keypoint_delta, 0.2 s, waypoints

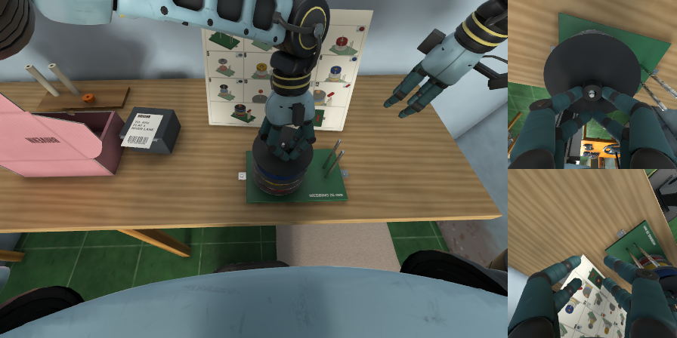R 315 308 343, -14 98 11, -65 0 -76, 30, tips 19 -23 131, 19 23 131, -19 23 131, -19 -24 131. L 68 356 249, 6 97 -24, 97 -1 24, 21, tips 18 18 131, 19 -19 131, -19 -8 128, -19 8 128. Base. Camera 1304, 0 87 50, 100 0 0

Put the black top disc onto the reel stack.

R500500500503500503497500496t500500500i500500500m500500500r500500501 L500507500485500497515500504t500492498i500512496m500500500 B500500500
